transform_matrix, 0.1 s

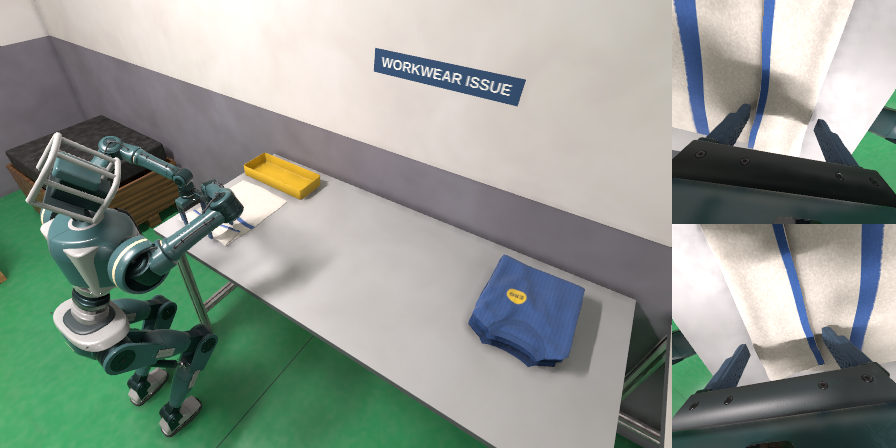R 443 -79 831, -2 -1 -100, 100 -1 -2, 101. L 433 72 830, 0 -1 -100, -100 0 0, 89. Base. Camera -273 -1182 1923, 62 43 -66, 58 -82 0
right matrix: 0.010 1.000 -0.022 0.443 1.000 -0.011 -0.010 -0.079 -0.010 -0.022 -1.000 0.831; gripper: 0.101
left matrix: 0.000 -1.000 0.002 0.433 -1.000 0.000 -0.006 0.072 0.006 -0.002 -1.000 0.830; gripper: 0.089
base: 0.000 0.000 0.000

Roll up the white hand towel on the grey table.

right matrix: 0.011 1.000 -0.022 0.442 1.000 -0.011 -0.010 -0.079 -0.010 -0.022 -1.000 0.822
left matrix: 0.000 -1.000 0.002 0.433 -1.000 0.000 -0.006 0.072 0.006 -0.002 -1.000 0.821
